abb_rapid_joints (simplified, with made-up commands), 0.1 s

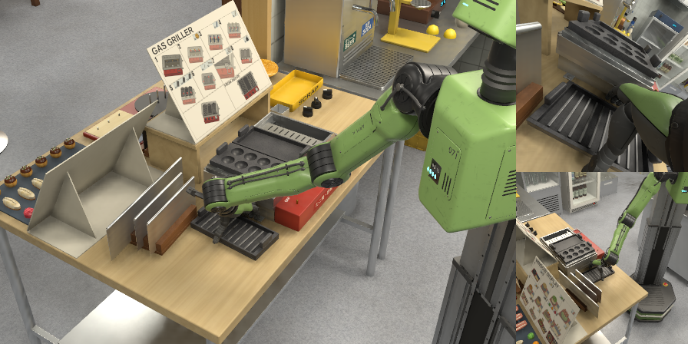R joints 16 31 53 -92 132, 363 -528 838, 8 -7 -99, -82 -58 -3, 96, tips 15 -25 115, 21 118 116, 4 119 117, -13 120 114. Torso joints 867. Base. Camera 712 732 2008, -25 -76 -60, -95 32 0
MoveAbsJ [15.5,30.9,53.4,-92.1,132.1], v10, fine, tool0;
g_MoveTo 96.0;
Set_thumb [14.7,-24.9,115.5];
Set_index [21.0,118.2,116.1];
Set_middle [3.8,119.3,117.2];
Set_ring [-12.7,120.1,113.7];
Set_torso [867.2];
Set_base [0.0,0.0,0.0];

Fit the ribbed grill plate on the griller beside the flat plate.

MoveAbsJ [16.9,30.2,51.2,-90.9,131.7], v100, fine, tool0;
Set_thumb [14.8,-25.0,115.4];
Set_index [21.0,118.4,116.4];
Set_middle [4.1,118.7,117.9];
Set_ring [-12.0,119.6,113.2];
